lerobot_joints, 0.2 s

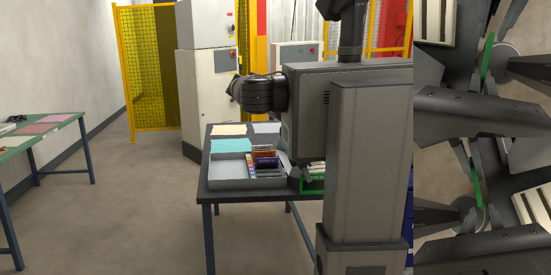R joints 75 30 -118 137 -31 -36 80, 283 -50 89, -1 57 -82, 100 1 0, 28. L joints 87 9 -122 135 -47 -34 112, 283 37 86, 0 -34 -94, -100 0 0, 9. Torso joints 793. Base. Camera -895 367 662, 95 6 -31, 4 -100 -6
{"right_j1.pos": 75.4, "right_j2.pos": 29.5, "right_j3.pos": -118.1, "right_j4.pos": 136.8, "right_j5.pos": -31.1, "right_j6.pos": -35.8, "right_j7.pos": 79.9, "right_grip.pos": 25, "left_j1.pos": 86.7, "left_j2.pos": 8.7, "left_j3.pos": -122.4, "left_j4.pos": 135.2, "left_j5.pos": -47.4, "left_j6.pos": -34.3, "left_j7.pos": 112.4, "left_grip.pos": 8, "t1.pos": 792.9, "forward.pos": 0.0, "left.pos": 0.0, "turn_left.pos": 0.0}

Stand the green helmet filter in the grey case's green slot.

{"right_j1.pos": 78.5, "right_j2.pos": 36.3, "right_j3.pos": -117.9, "right_j4.pos": 138.9, "right_j5.pos": -31.9, "right_j6.pos": -30.5, "right_j7.pos": 76.9, "right_grip.pos": 25, "left_j1.pos": 87.0, "left_j2.pos": 18.9, "left_j3.pos": -123.2, "left_j4.pos": 139.2, "left_j5.pos": -46.4, "left_j6.pos": -34.1, "left_j7.pos": 104.8, "left_grip.pos": 5, "t1.pos": 793.0, "forward.pos": 0.0, "left.pos": 0.0, "turn_left.pos": 0.0}
